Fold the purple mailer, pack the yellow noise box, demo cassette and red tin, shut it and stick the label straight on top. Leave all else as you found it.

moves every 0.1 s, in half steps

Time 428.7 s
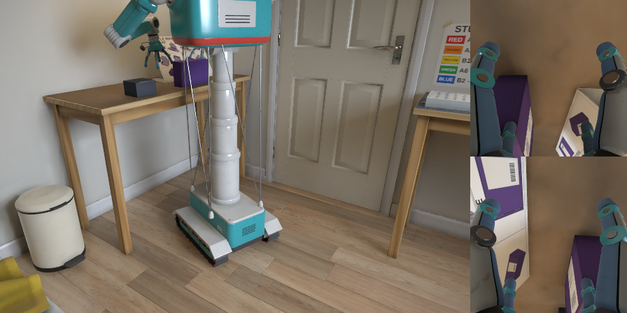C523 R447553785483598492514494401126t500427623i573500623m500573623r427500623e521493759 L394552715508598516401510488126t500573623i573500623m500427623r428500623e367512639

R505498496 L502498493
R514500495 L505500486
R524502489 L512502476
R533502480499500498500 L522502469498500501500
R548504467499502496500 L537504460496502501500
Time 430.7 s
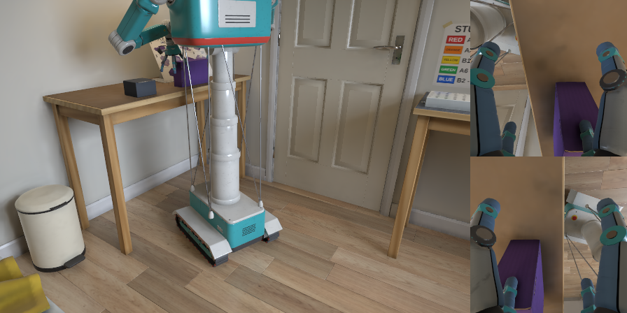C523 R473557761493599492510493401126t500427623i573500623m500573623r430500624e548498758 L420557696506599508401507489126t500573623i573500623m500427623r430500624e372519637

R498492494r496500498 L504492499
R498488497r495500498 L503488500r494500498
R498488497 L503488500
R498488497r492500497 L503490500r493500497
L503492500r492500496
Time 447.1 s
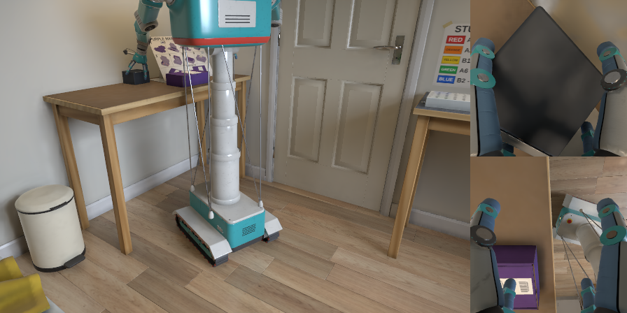C523 R485548767493599492511493401126t500427623i573500623m500573623r427500623e559491759 L352569753465591524426458552126t500573623i578500621m500427623r427500623e392495676

Li490500504
Li489500504
hold
Li490500504
hold
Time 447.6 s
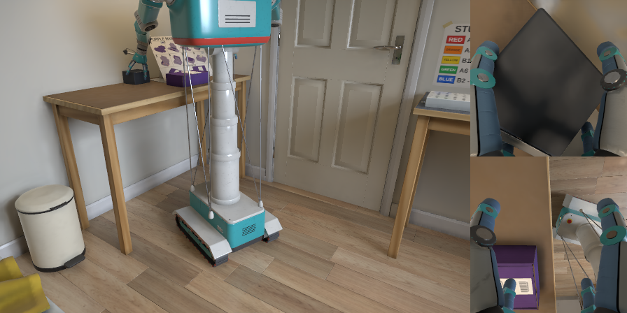C523 R485548767493599492511493401126t500427623i573500623m500573623r427500623e559491759 L352569753465591524426458552126t500573623i574500623m500428623r427500623e392495676

Li491500504
hold
hold
Li491500503
hold
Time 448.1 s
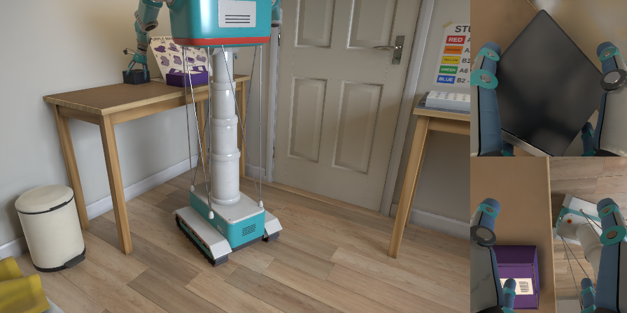C523 R485548767493599492511493401126t500427623i573500623m500573623r427500623e559491759 L352569753465591524426458552126t500573623i572500624m500428623r427500623e392495676

hold
hold
hold
Li494500502
Li495500502
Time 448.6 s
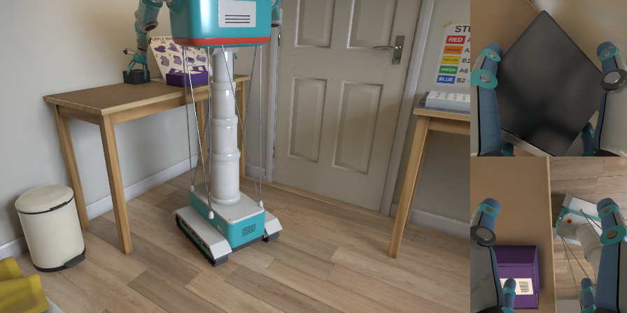C523 R485548767493599492511493401126t500427623i573500623m500573623r427500623e559491759 L352569753465591524426458552126t500573623i570500624m500428623r427500623e392495676

hold
Li496500502
Li496500501
Li497500501
hold
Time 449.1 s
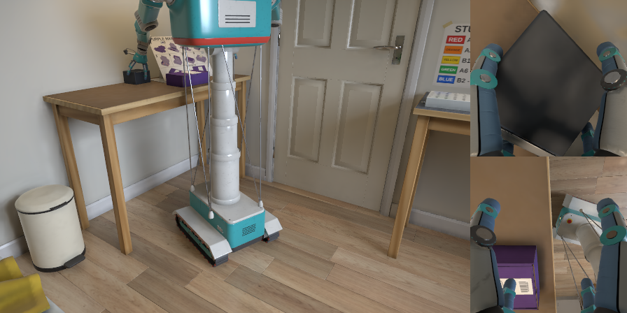C523 R485548767493599492511493401126t500427623i573500623m500573623r427500623e559491759 L352569753465591524426458553126t500573623i570500624m500428623r427500623e393494676

L502498499i498500501
L503494498i498500501
L505486496i498500501
L507474492i499500501
L510462487
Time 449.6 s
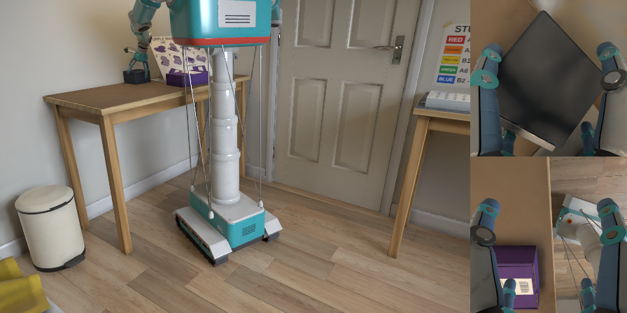C523 R485548767493599492511493401126t500427623i573500623m500573623r427500623e559491759 L353566752465591524426458552126t500573623i570500624m500428623r427500623e386495672

L516448481498500497500i501500500
L522434473495500494500i502500499
L527430460494500489500
L532438443493500488500
L537452430490500487500i501500499
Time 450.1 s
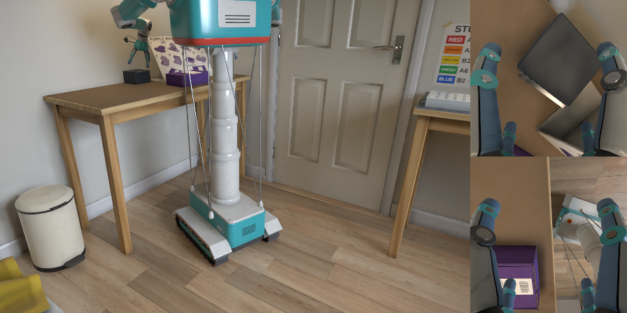C523 R485548767493599492511493401126t500427623i573500623m500573623r427500623e559491759 L360550741472594520423466554126t500573623i572500624m500428623r427500623e369492661

L541462422490500487500
L542466416490500487500
L542468416490500487500
L542468416490500487500
L542468416490500487500
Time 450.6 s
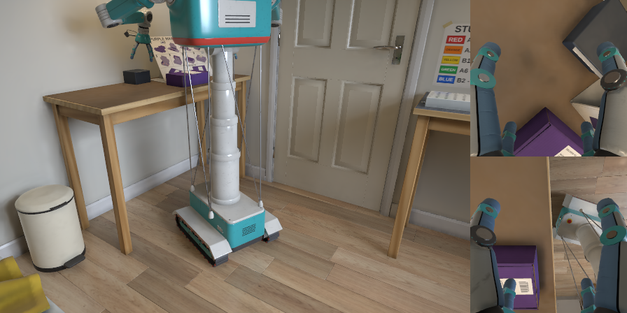C523 R485548767493599492511493401126t500427623i573500623m500573623r427500623e559491759 L372542719483598512420479556126t500573623i572500623m500428623r427500623e358491646

L536472428492500489500
L528478444493500490500
L518486467
L509494486
hold
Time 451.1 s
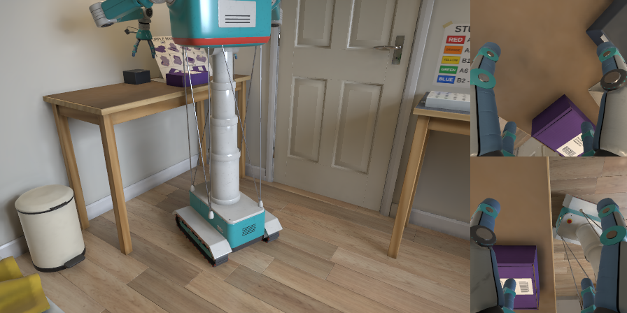C523 R485548767493599492511493401126t500427623i573500623m500573623r427500623e559491759 L377538709488599508419486557126t500573623i573500623m500428623r427500623e354490638

hold
hold
hold
hold
hold
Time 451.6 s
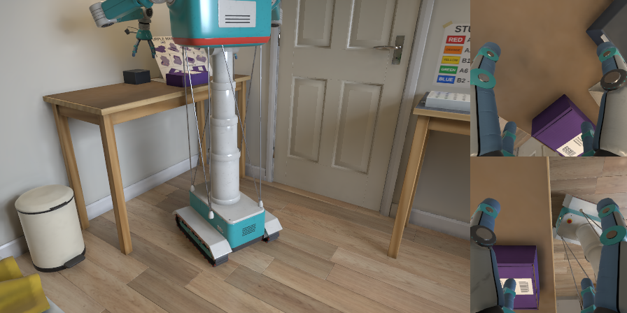C523 R485548767493599492511493401126t500427623i573500623m500573623r427500623e559491759 L377538709488599508419486557126t500573623i573500623m500428623r427500623e354490639

hold
hold
hold
hold
hold
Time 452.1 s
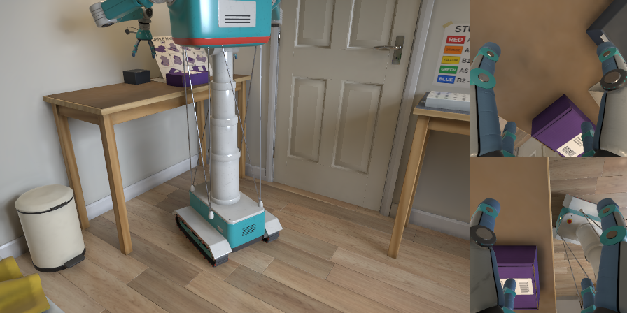C523 R485548767493599492511493401126t500427623i573500623m500573623r427500623e559491759 L377538709488599508419486557126t500573623i573500623m500428623r427500623e354490639

hold
hold
hold
hold
hold
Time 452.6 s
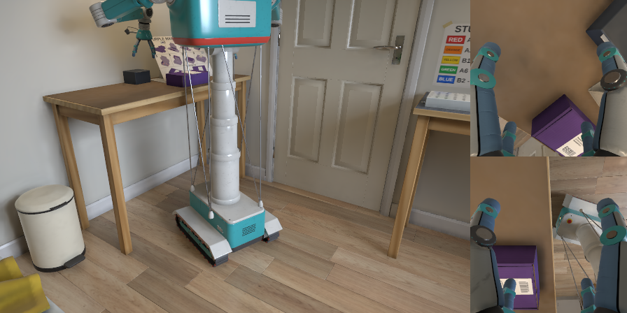C523 R485548767493599492511493401126t500427623i573500623m500573623r427500623e559491759 L377538709488599508419486557126t500573623i573500623m500428623r427500623e354490639

done
